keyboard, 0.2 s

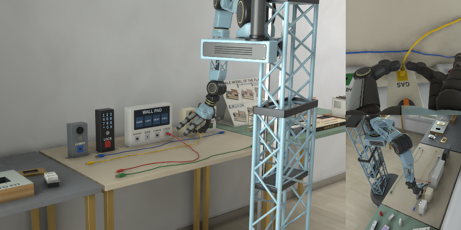R 138 608 2562, -35 92 18, -72 -14 -68, 11, tips 0 -19 158, 30 125 156, 0 15 160, -30 125 156. Base. Camera 638, 0 20 98, 100 -1 0

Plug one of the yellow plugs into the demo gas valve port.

> a1 w1 x8 middle 0 -2 0
